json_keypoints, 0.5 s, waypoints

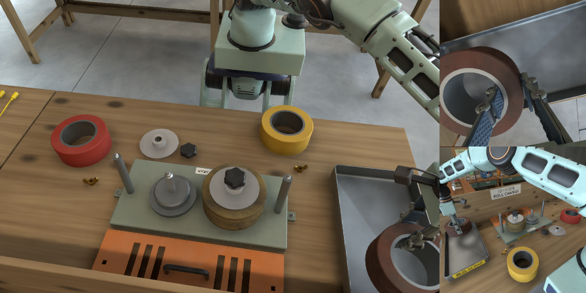R 588 375 126, -1 0 -100, -100 -1 1, 31. Base. Camera 909 30 729, -63 -9 -77, -15 99 1
{"arm": {"points": [588.3, 374.8, 246.0, 613.0, 375.5, 125.9, 562.2, 374.8, 126.2]}, "base": [0.0, 0.0, 0.000]}

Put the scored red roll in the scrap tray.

{"arm": {"points": [587.0, 374.5, 240.0, 608.3, 375.5, 120.3, 568.8, 375.1, 119.8]}, "base": [0.0, 0.1, 0.000]}
